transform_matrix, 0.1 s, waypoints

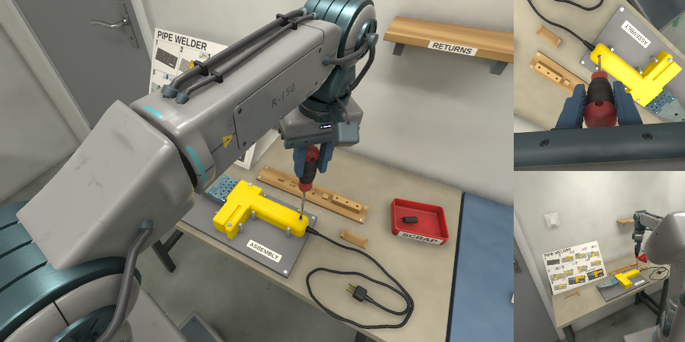R 487 -38 218, 0 1 -100, -81 59 1, 31. Camera 192 -193 567, 49 46 -74, 67 -74 -3
matrix: -0.586 -0.810 -0.003 0.487 -0.810 0.586 0.006 -0.038 -0.003 0.006 -1.000 0.218; gripper: 0.031

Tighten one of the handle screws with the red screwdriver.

matrix: -0.999 0.039 -0.004 0.486 0.039 0.999 0.003 -0.036 0.004 0.003 -1.000 0.216; gripper: 0.022
